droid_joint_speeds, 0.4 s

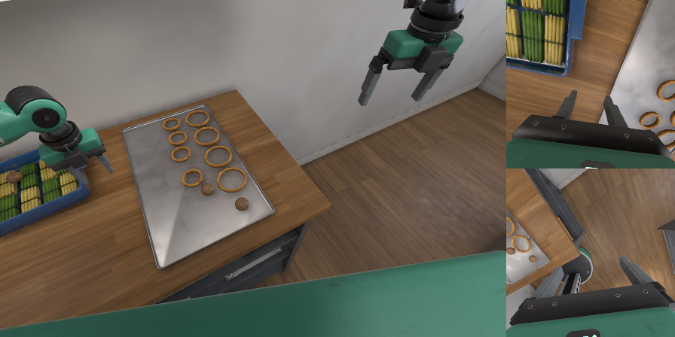R joints -21 132 24 114 125 -73 35, 489 -351 296, 0 0 -100, 0 -100 0, 110. L joints 89 64 -96 111 86 -83 73, 533 348 97, 0 1 -100, 44 -90 0, 53. Torso joints 659. Base. Camera 128 -10 581, 60 -8 -80, -14 -99 0

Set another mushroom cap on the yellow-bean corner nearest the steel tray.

[0.00, 0.00, 0.00, 0.00, 0.00, 0.00, 0.00, 0.00, -0.01, -0.38, 0.00, 0.26, -0.05, -0.02, 0.65, 0.52, -0.001, 0.000, 0.000, 0.000]
